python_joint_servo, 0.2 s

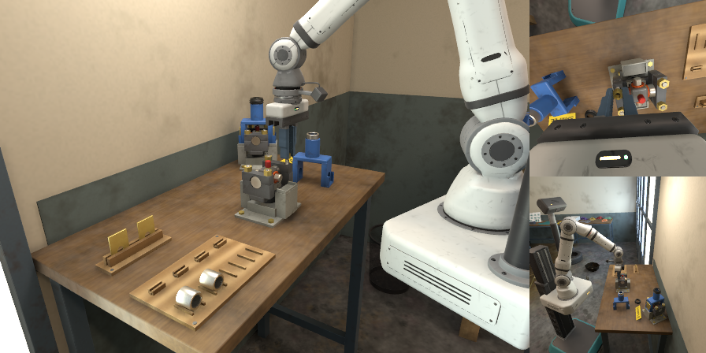R joints -35 13 119 1 49 -163, 409 244 146, -1 0 -100, -30 95 1, 16. Torso joints 484. Base. Camera -253 770 407, 77 -53 -36, -57 -82 -2
arm.servo_j([-0.605, 0.221, 2.074, 0.010, 0.852, -2.850])
arm.gripper.move(0.016)
torso.move(0.484)
base.move(0.000, 0.000, 0.000)

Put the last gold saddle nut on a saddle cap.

arm.servo_j([-0.605, 0.229, 2.080, 0.010, 0.838, -2.850])
arm.gripper.move(0.000)
